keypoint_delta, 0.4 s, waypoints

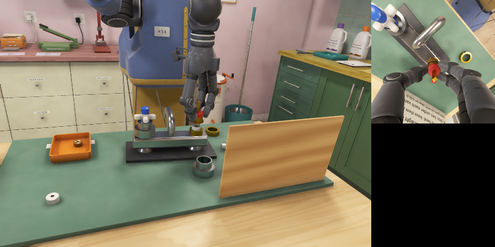R 50 272 689, 2 100 3, 55 -4 83, 21, tips 0 -23 176, 15 20 178, -15 21 177. Base. Camera 410, 3 41 91, 100 -6 0

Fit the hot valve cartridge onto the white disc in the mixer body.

R500502499509500513493501488t500513495i500490496m500490496 B500500500
